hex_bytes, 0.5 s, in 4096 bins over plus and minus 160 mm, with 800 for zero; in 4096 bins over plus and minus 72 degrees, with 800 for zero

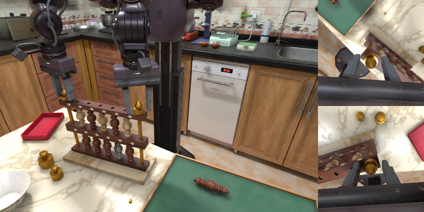R -298 270 566, 0 100 0, -84 0 54, 46. L -58 269 478, 0 100 0, -97 0 -23, 46. Base. Camera 512, 0 48 87, 100 1 0

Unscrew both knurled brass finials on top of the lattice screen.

80080080080080080095D8057F9819800800800960800800800
